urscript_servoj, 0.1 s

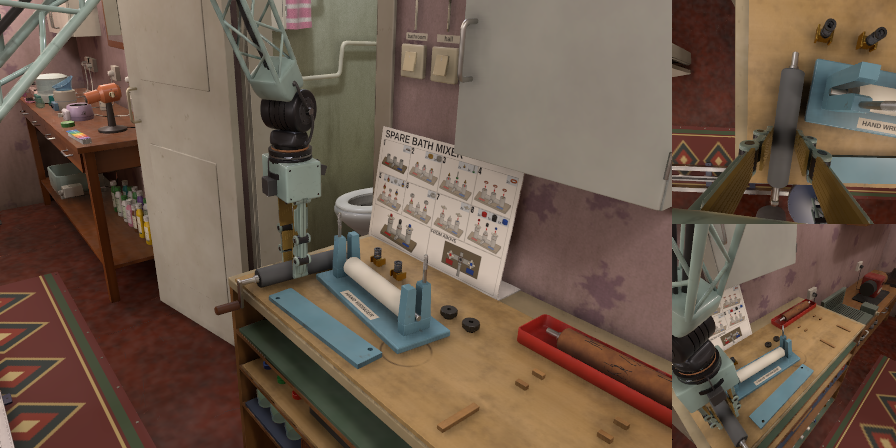R joints -21 46 103 0 31 29, 759 277 47, 0 0 -100, -14 -99 0, 41. Torso joints 164. Base. Camera 151 -632 591, 58 72 -38, 78 -62 0
servoj([-0.3643, 0.7980, 1.7977, -0.0034, 0.5446, 0.5065])
rq_move(196)
set_torso([0.164])
set_base([0.000, 0.000, 0.0000])

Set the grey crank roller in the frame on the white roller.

servoj([-0.3643, 0.7852, 1.7979, -0.0032, 0.5566, 0.4975])
rq_move(210)
set_base([0.000, 0.000, 0.0001])
